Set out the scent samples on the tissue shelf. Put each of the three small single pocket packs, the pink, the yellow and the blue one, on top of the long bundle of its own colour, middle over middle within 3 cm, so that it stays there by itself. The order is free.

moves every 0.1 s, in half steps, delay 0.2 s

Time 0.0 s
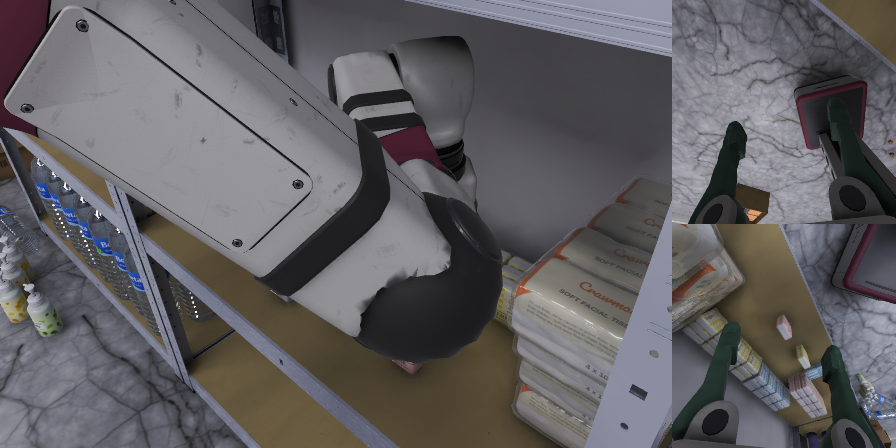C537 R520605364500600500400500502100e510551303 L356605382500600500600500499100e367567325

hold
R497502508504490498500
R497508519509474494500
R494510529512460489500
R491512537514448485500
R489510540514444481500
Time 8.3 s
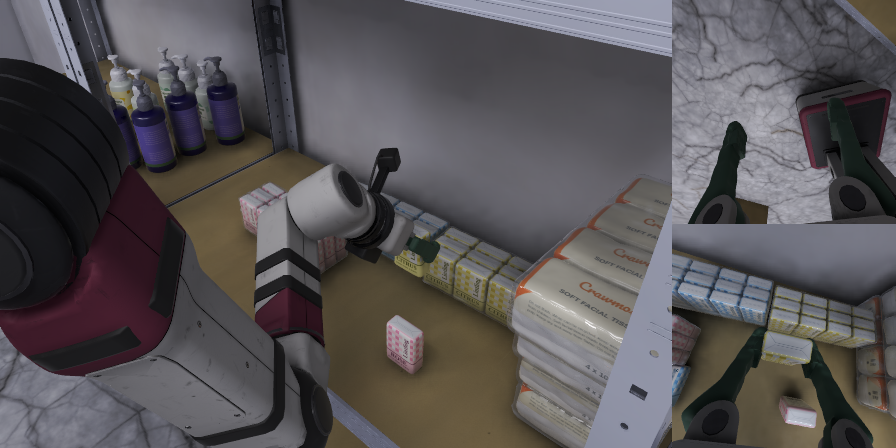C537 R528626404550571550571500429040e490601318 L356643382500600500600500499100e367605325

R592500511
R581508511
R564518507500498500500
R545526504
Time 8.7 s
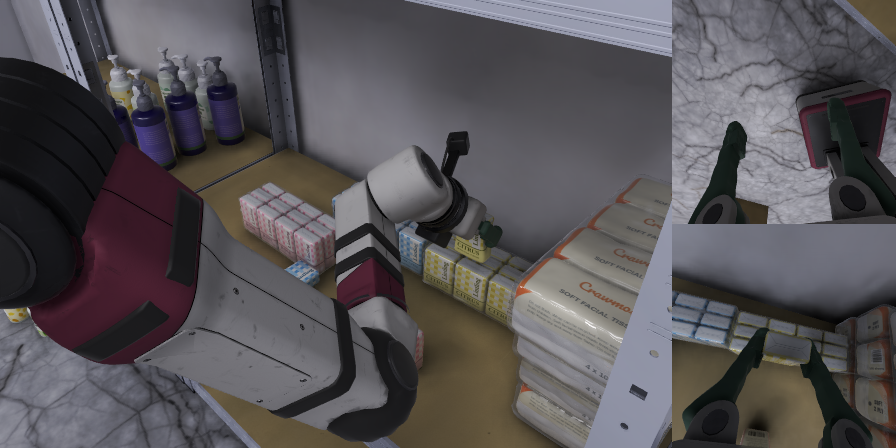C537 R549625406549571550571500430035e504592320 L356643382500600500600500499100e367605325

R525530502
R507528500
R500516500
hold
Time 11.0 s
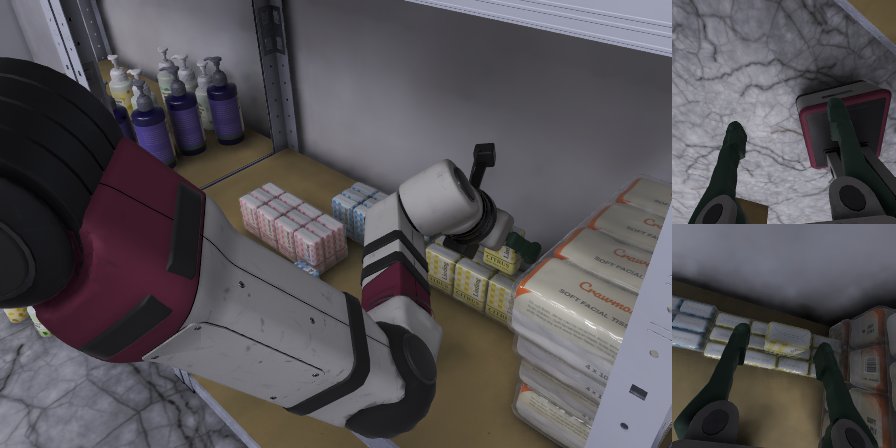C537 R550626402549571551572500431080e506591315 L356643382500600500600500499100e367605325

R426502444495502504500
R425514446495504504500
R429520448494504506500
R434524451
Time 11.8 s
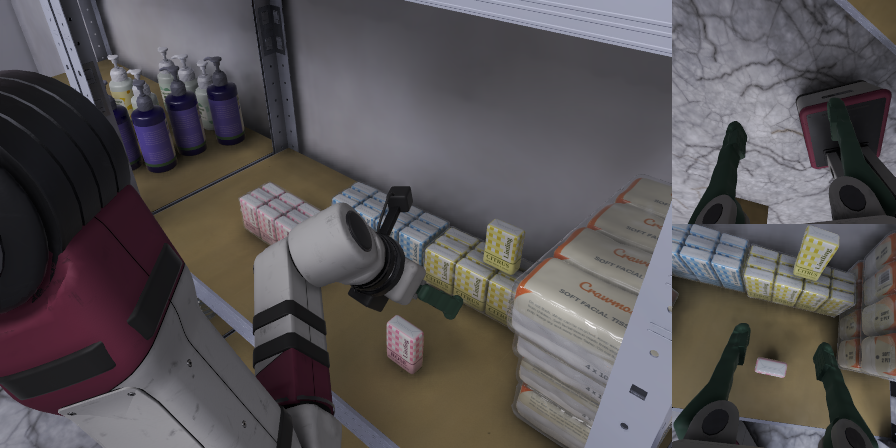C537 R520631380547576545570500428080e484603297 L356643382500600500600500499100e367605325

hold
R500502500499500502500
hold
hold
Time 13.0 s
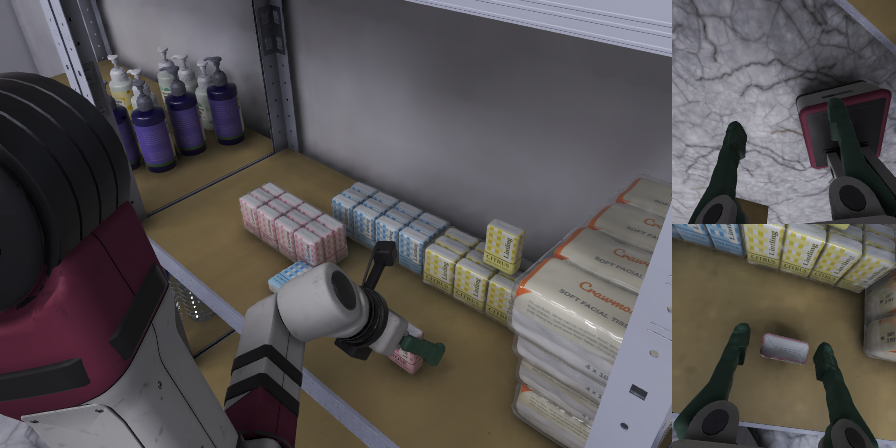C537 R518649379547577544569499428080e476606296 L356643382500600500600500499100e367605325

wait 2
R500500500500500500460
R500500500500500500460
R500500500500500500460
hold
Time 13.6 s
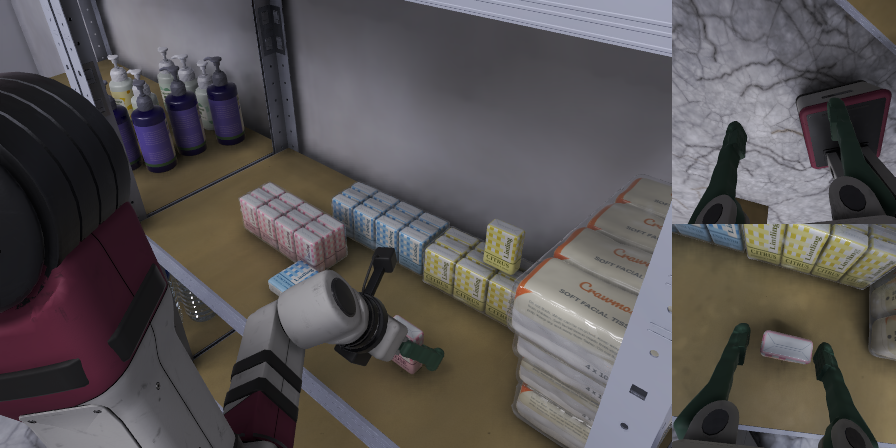C537 R518650379546577545569500428080e476606296 L356643382500600500600500499100e367605325

R500498500500500500460
R500498500500500500465
hold
hold
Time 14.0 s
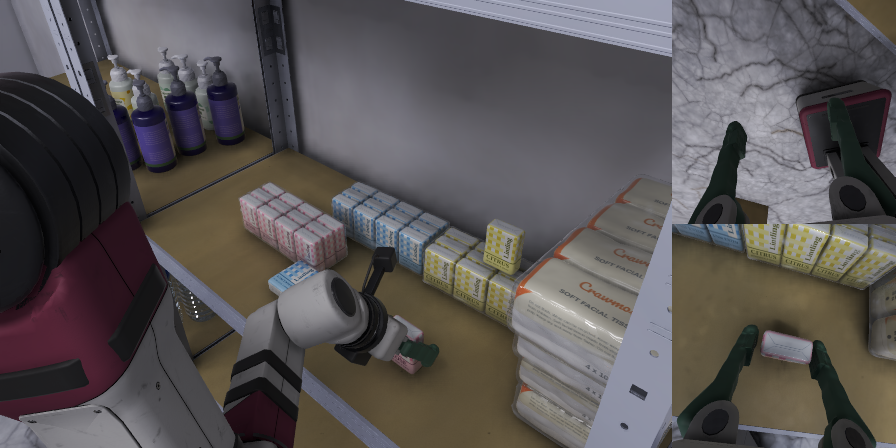C537 R518649379546577545569500428053e476606296 L356643382500600500600500499100e367605325

hold
hold
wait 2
R491482514
R483462527
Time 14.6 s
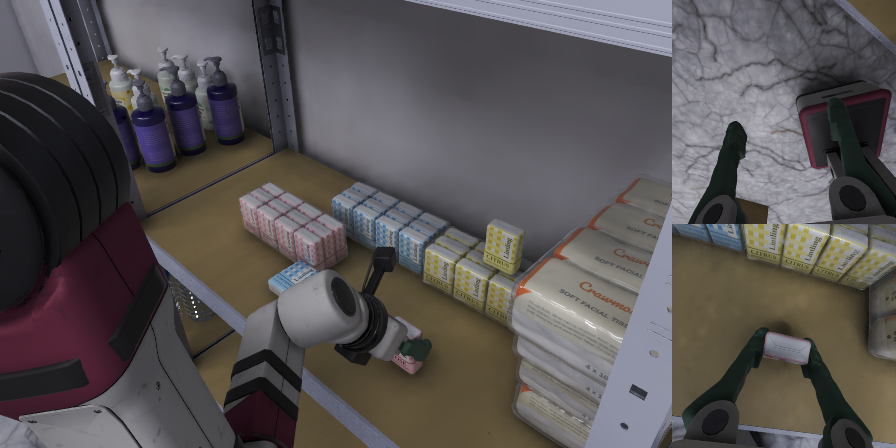C537 R518649379546577545569500428036e476606296 L356643382500600500600500499100e367605325

R474446541
R468436551
R462434561
R458438566
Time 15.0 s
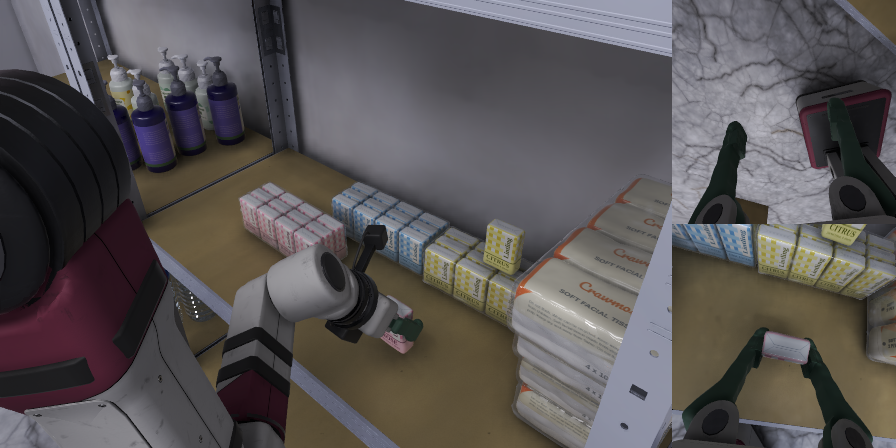C537 R514640385546576545570500428036e474607304 L356643382500600500600500499100e367605325

R455448571
R452458576502500501500
R449470581
R448480583
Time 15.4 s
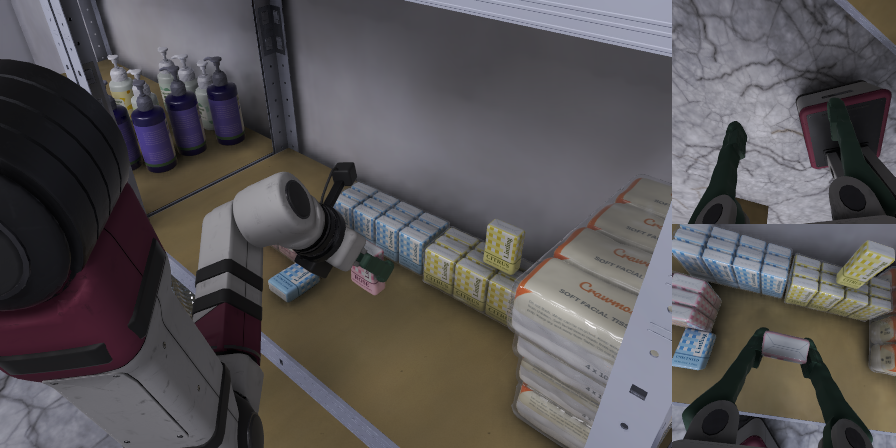C537 R504627401546577545570500428036e467606323 L356643382500600500600500499100e367605325

R446488582500498500500
R445496584
R445500584
R445500584
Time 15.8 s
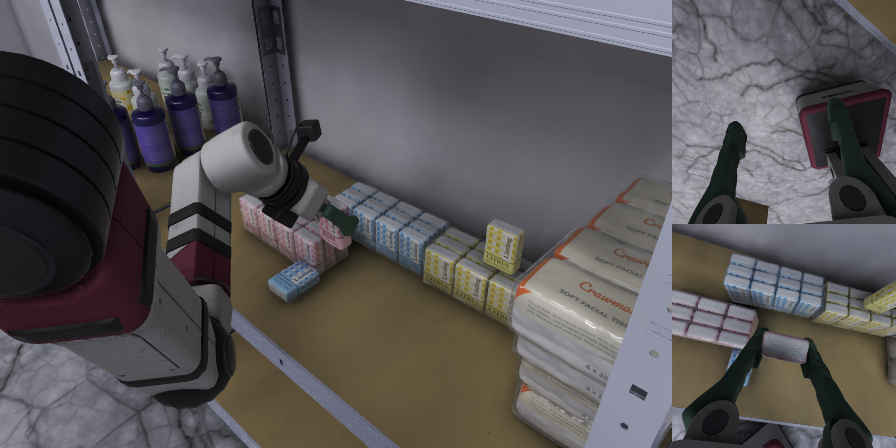C537 R493624420546577545570500428036e459600340 L356643382500600500600500499100e367605325

R447500580
R452504576
R461510563
R470516545
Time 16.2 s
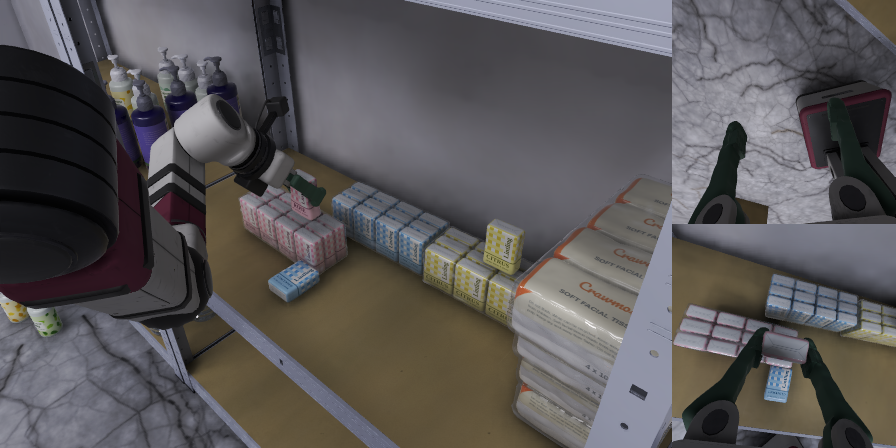C537 R481624438546577545570500428036e453589356 L356643382500600500600500499100e367605325

R480520528
R489522517
R495524508
R498522503
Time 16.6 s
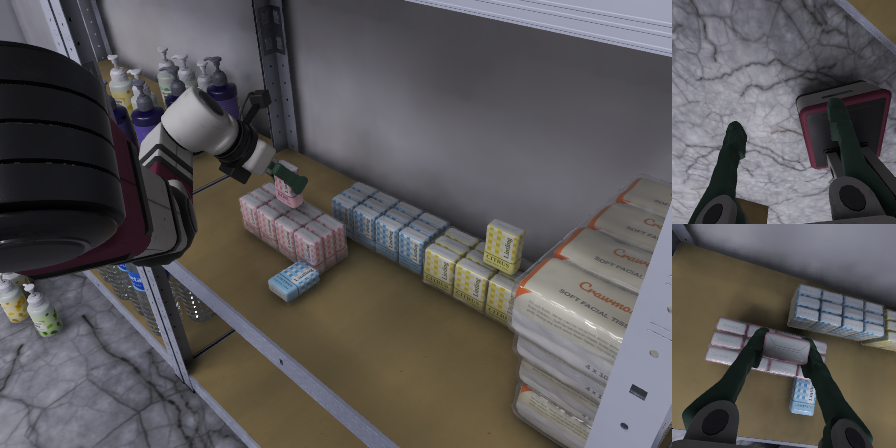C537 R475627447546576545570500428036e451581363 L356643382500600500600500499100e367605325

R500514500
hold
hold
hold
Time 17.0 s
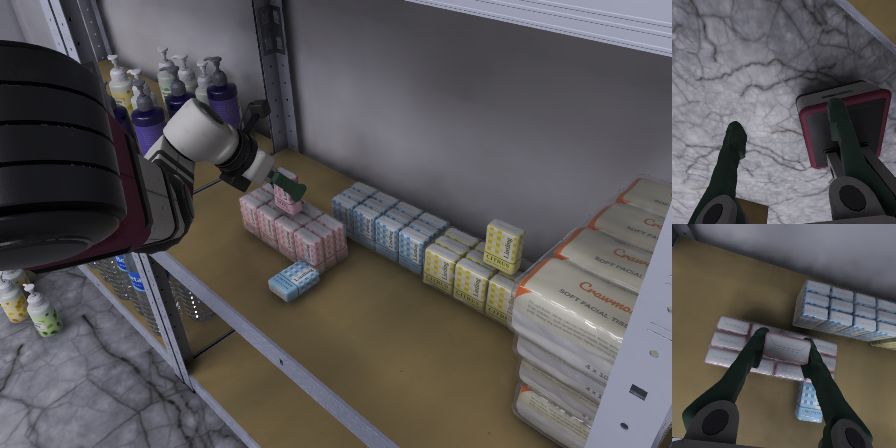C537 R475631448546576545570500428036e451581364 L356643382500600500600500499100e367605325

hold
R500500500500500500540
R500500500500500500540
R500500500500500500540
R500500500500500500540
R500500500500500500540
R500500500500500500539
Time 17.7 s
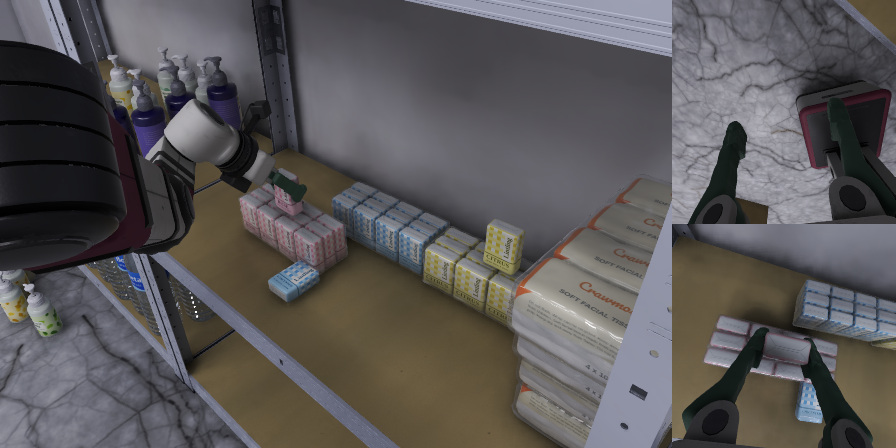C537 R475631448546577545570500429038e451581364 L356643382500600500600500499100e367605325

hold
hold
hold
hold
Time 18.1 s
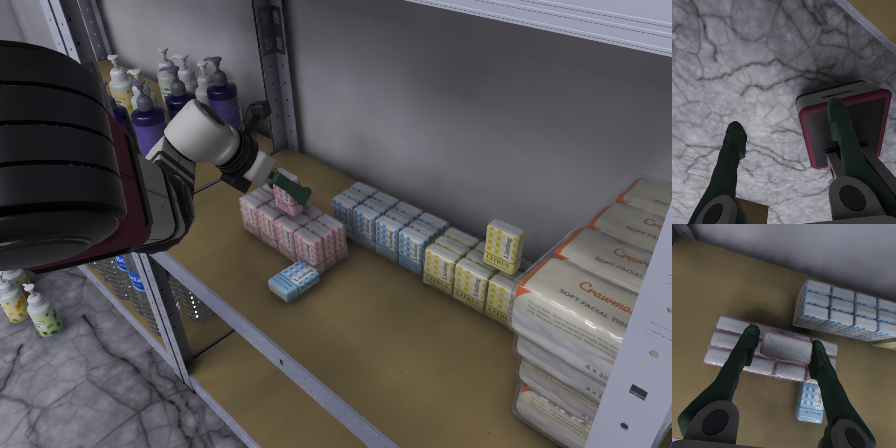C537 R475631448546576545570500429068e451581364 L356643382500600500600500499100e367605325

hold
hold
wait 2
R491486492
R482472479
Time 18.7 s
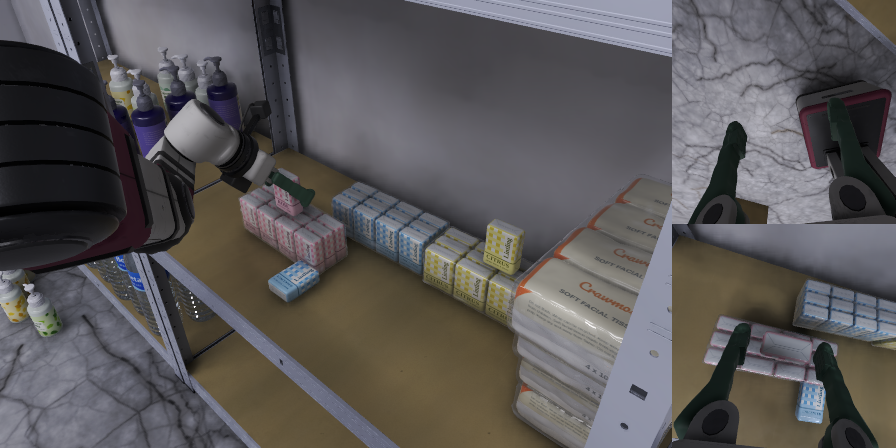C537 R475631448546576545570500429079e451581364 L356643382500600500600500499100e367605325

R483468463499500502500
R490472449498500503500
R502490433495500504500
R516508422492502505500
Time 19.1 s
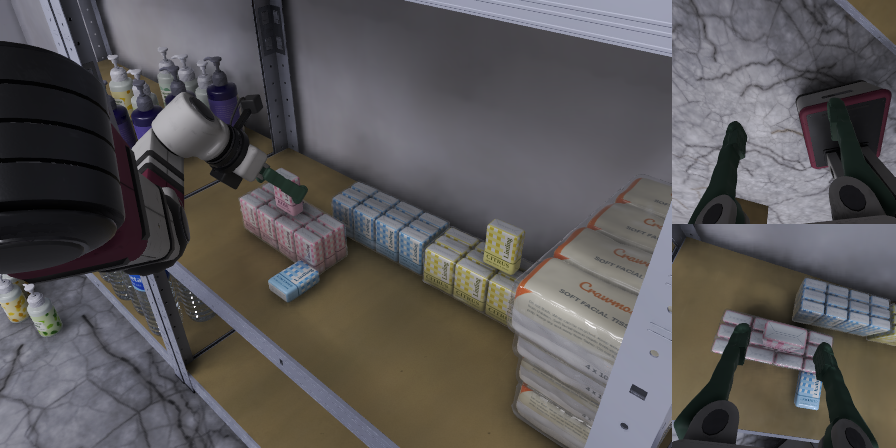C537 R471625442545577545570501429079e449588356 L356643382500600500600500499100e367605325

R522522424492502505500
R521530433495502504500
R517534447496502502500
R513530461496500502500
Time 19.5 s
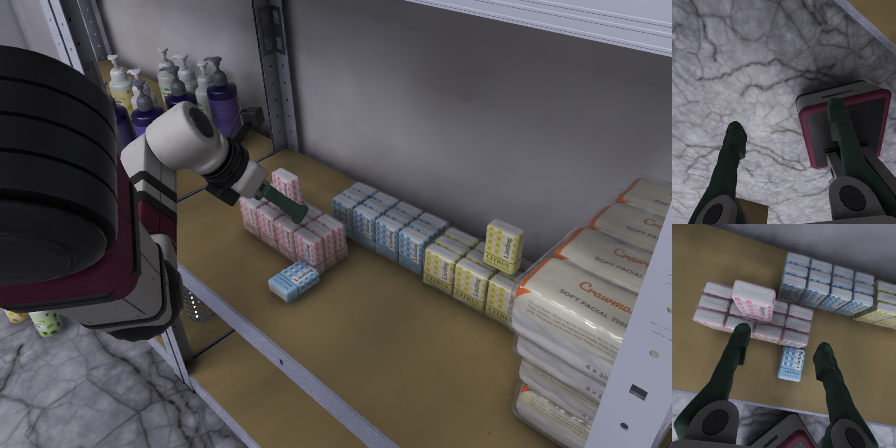C537 R474628426542581542570501429079e449597343 L356643382500600500600500499100e367605325

R507516478497500501500
hold
hold
hold
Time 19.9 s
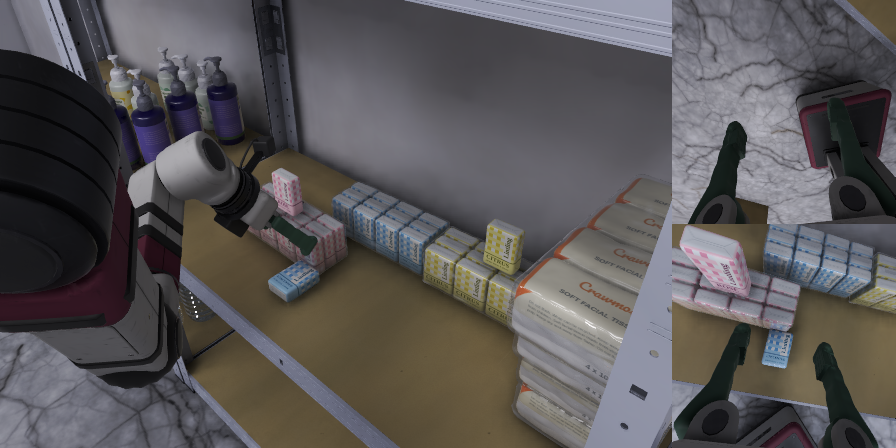C537 R476633419541582540570501428079e449600338 L356643382500600500600500499100e367605325

R502524501
R503548499
R501560498498502499500
R500562500
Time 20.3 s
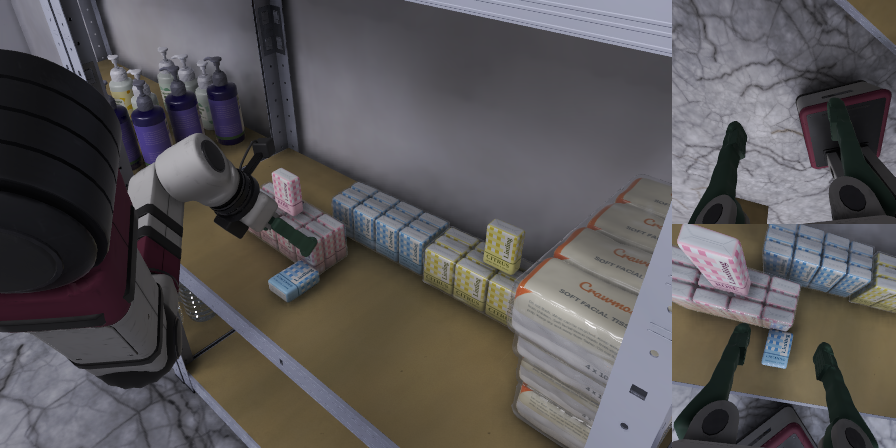C537 R477636419541582540570500428079e449600337 L356643382500600500600500499100e367605325

R500558500
R498552499
R498540499
R500528500
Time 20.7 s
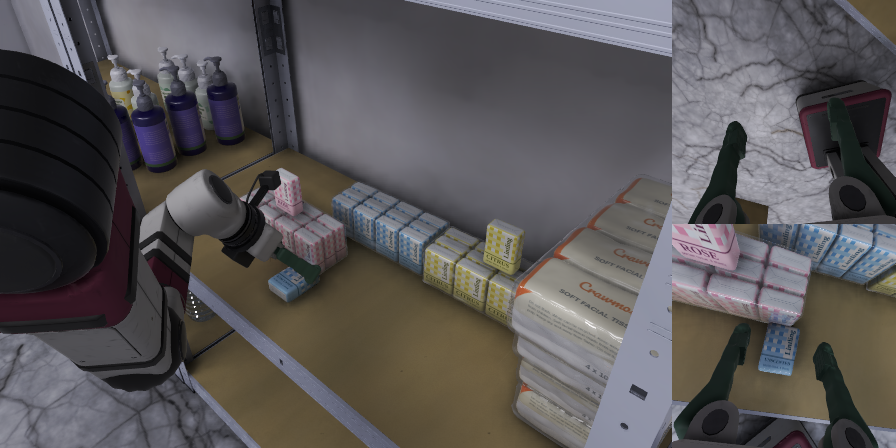C537 R477650419542582539569499427079e450600338 L356643382500600500600500499100e367605325

R500514500
hold
hold
R501500498500500500460
